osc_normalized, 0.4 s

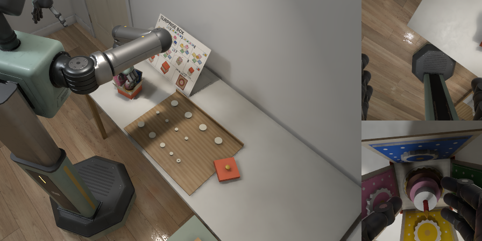R 460 -169 83, 0 0 -100, -27 -96 0, 54, tips 0 -35 145, 23 33 146, 0 36 147, -23 32 146. L 449 183 396, 0 0 -100, 0 -100 0, 126, tips 0 76 145, 23 -74 147, 0 -74 147, -23 -74 147. Base. Camera -494 -779 1252, 55 17 -82, 31 -95 1

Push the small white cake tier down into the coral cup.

[-0.015, -0.027, 0.099, 0.000, 0.000, 0.000, 0.57, 0.000, 0.079, 0.001, 0.000, -0.085, 0.000, 0.000, -0.090, 0.001, 0.000, -0.086, 0.000, -0.002, -0.001, 0.001, 0.000, 0.000, 0.000, -1.00, 0.000, 0.000, 0.000, 0.000, 0.000, 0.000, 0.000, 0.000, 0.000, 0.000, 0.000, 0.000, 0.000, 0.000, 0.000]
